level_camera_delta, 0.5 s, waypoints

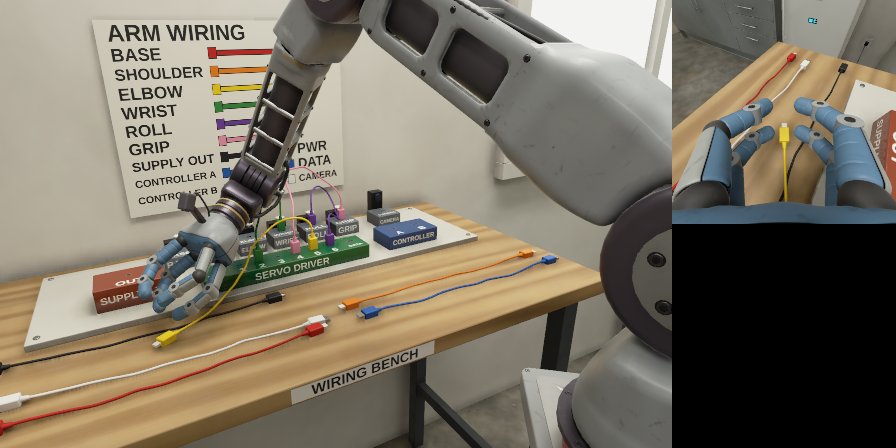R -256 310 571, -47 51 -72, -84 -1 54, 23, tips 18 -19 146, 18 19 146, -18 20 146, -18 -20 146. Camera 376, -1 34 94, 100 4 0

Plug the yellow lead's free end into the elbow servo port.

R499536498501502500504t500498500i500502500m500502500r500498500
